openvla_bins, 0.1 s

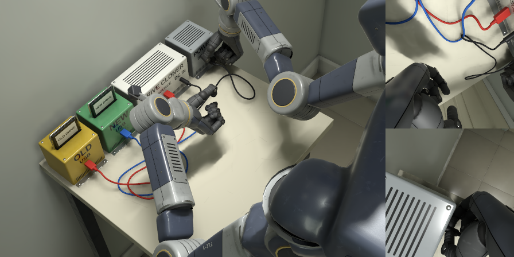R 38 -173 1515, -58 71 41, 54 -4 84, 0, tips 17 36 106, 19 55 108, 7 45 62, -10 43 56, -22 42 51. L 59 -72 1312, 70 -56 45, -7 -68 -73, 10, tips 18 -29 106, 18 -65 108, 6 -43 74, -10 -40 66, -21 -39 59. Base. Camera 1112, -7 -62 -78

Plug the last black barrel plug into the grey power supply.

126 127 129 128 128 128 0 128 128 128 128 128 128 128 128 128 128 128 128 128 128 128 128 128 128 128 128 128 27 128 128 128 128 128 128 128 128 128 128 128 128 128 128 128 128 128 128
